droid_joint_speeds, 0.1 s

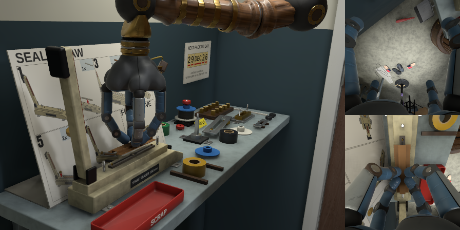R joints 23 18 -64 86 16 -94 -81, 566 -5 104, 0 0 -100, -53 85 0, 14, tips 0 -17 177, 17 2 177, 2 17 177, -17 -2 177. L joints -31 51 80 91 -50 -98 37, 679 409 284, 0 0 -100, 0 -100 0, 195, tips 0 110 179, 110 0 179, 0 -110 179, -110 0 179. Torso joints 697. Base. Camera 270 694 365, 28 -92 -26, -95 -30 5

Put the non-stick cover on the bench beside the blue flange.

[-0.36, -0.20, 0.60, 0.00, -0.27, -0.06, -0.24, 1.00, 0.000, 0.000, 0.000, 0.000, 0.000, 0.000, 0.000, 0.000, 0.000, 0.000, 0.000, 0.000, 0.00, 0.00, 0.00, 0.00, 0.00, 0.00, 0.00, 0.00, 0.000, 0.000, 0.000, 0.000, 0.000, 0.000, 0.000, 0.000, 0.000, 0.000, 0.000, 0.000, 0.002, 0.000, 0.000, 0.00]
